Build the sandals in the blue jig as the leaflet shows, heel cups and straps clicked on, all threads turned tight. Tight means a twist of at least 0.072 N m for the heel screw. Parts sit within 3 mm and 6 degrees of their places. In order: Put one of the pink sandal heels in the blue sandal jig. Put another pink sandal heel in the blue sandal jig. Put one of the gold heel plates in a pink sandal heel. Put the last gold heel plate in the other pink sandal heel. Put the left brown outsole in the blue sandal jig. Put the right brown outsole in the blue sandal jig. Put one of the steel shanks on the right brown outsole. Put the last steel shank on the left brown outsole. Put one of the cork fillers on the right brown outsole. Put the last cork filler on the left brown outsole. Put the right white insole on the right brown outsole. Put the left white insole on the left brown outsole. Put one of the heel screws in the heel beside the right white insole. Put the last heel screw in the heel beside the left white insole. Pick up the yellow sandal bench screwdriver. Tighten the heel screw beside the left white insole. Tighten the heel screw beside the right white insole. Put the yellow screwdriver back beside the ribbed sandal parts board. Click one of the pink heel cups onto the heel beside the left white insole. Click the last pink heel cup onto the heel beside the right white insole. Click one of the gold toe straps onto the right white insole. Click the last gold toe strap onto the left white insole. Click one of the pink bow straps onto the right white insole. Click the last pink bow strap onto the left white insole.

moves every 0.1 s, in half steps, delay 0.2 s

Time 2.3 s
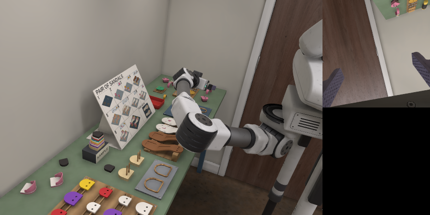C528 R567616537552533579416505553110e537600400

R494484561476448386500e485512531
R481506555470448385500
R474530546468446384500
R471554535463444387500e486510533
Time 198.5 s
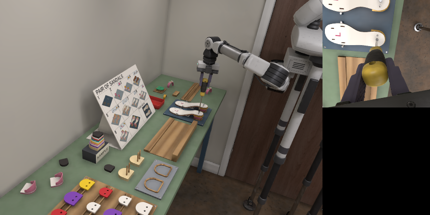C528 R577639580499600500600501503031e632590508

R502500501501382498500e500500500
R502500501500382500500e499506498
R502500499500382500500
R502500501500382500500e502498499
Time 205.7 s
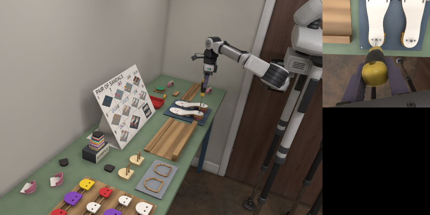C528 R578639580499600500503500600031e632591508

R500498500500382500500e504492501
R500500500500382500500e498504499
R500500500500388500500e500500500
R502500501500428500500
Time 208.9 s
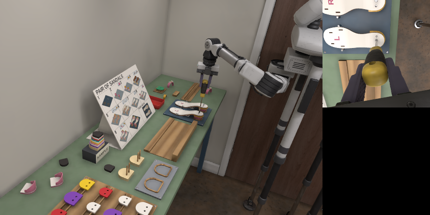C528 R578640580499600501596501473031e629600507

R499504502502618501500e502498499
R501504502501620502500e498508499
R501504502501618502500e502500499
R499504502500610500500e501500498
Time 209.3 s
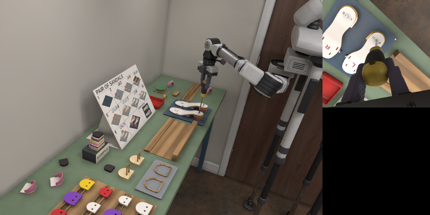C528 R578640580499600501543501409031e628600507

R500502500502568501500
R500498500
R499496502500500500500
R499494502500496500500
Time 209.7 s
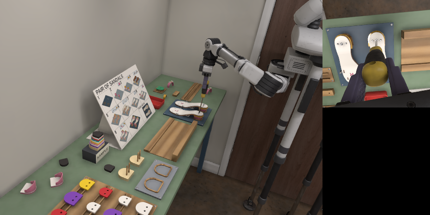C528 R578640580499600500473500404031e628601507

R500492500500494500500
R500492500500486500500
R500496500500448500500e512474502
R498498499500408500500
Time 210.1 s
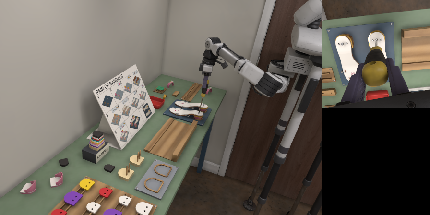C528 R578639580499600501474501403031e628600507

R499498498500386500500
R498498499500382500500
R498500499500382500500
R498500499501382498500e508482502
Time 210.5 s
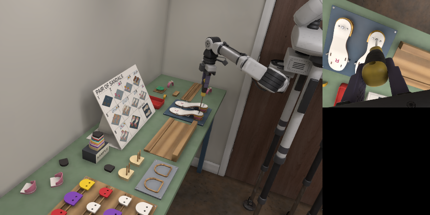C528 R578639580499600501530501405031e631595508

R501500498501382498500e498502501
R501500498500382500500e502500499
R501500498498382499500e498506499
R501498498501382498500
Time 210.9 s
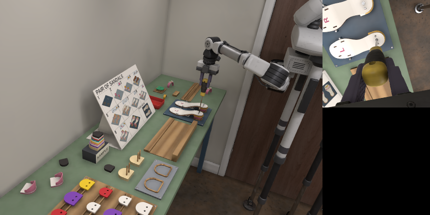C528 R578639580499600501592501461031e632591508

R500500500501382498500e500498500
R501500498500382500500e502496501
R501500498498382499500e501502498
R501500498500382500500e501504498
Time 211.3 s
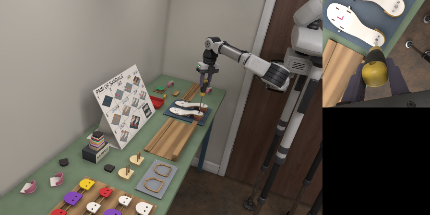C528 R578639579499600501589500545031e633590508

R502500501501382498500e502496501
R502500501501382498500e498504499
R502498501500382500500e500500500
R502498501500382500500e501502498
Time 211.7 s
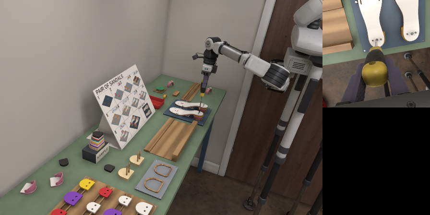C528 R578639579499600501524499597031e633590508

R502500501500382500500e502496501
R502500501501382498500e498504499
R500500500501380498500e499498502
R499500502500388500500e496508499
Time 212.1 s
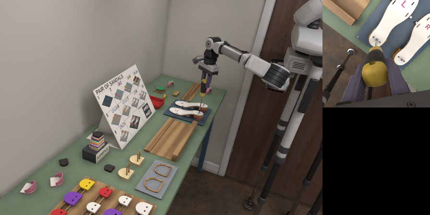C528 R578639579499600501442499581031e633590508

R499500502500430500500e494514498
R500500500500474500500
R500498500
hold
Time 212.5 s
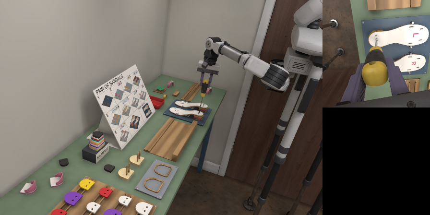C528 R578639580499600501402499522031e632592508

hold
hold
R500508500500512500500
R500516500500528500500
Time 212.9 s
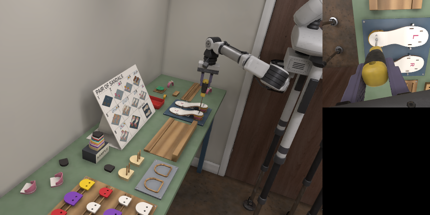C528 R578639580499600501402499520031e632592508

R500514500500564500500
R500504500500598500500
R500504500500614500500e485540495
R500504500500618500500e496510499
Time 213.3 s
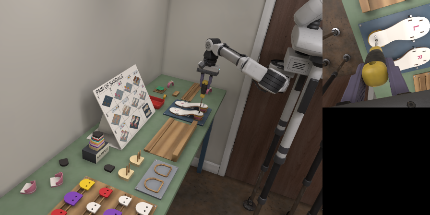C528 R578640579499600501414498550031e631596507

R500504500500618500500e498506499
R498504499500614500500e502496499
R500500500500462500500e502496501
hold
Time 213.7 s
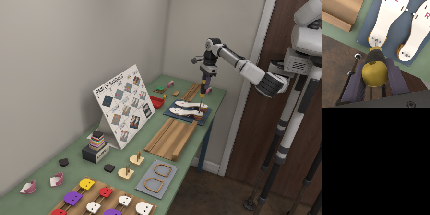C528 R578640579498600501480499598031e629601507

R500500500500440500500
R500500500
hold
R500500500500506500500
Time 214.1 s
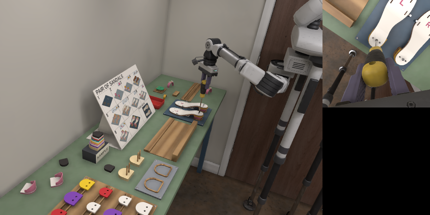C528 R578640579499600501455499589031e629600507

R500502500500522500500
R500504500500536500500
R499504502500540500500e502494501
R500504500500534500500e510476501
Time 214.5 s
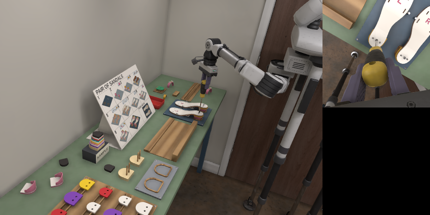C528 R578640579498600501464499593031e629601507

R500504500
R500504500500506500500
hold
hold
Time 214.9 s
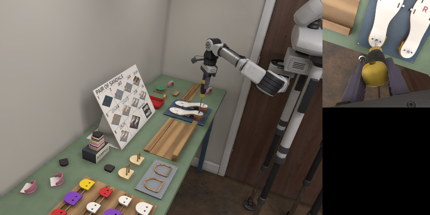C528 R578640579498600501482499598031e630599507

R500502500500492500500
R500500500500486500500
R500488500500494500500
R501478504500500500500
R508476521500482500500e496472513
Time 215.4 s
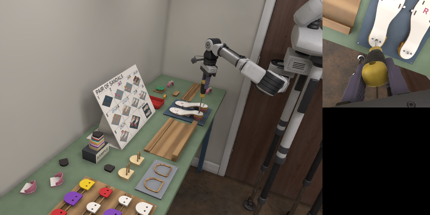C528 R578640579498600501478499597031e630598507

R517482543500458500500e494456521
R524488559500436500500
R529492569500422500500e474472532
R531492572500416500500e464484535
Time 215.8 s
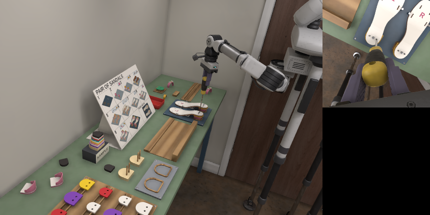C528 R580636584498600500464499593031e629593509

R529492569500418500500e462490537
R526498560502428501500e467492532
R521504548502440501500e467506526
R510512528502464501500e477512514
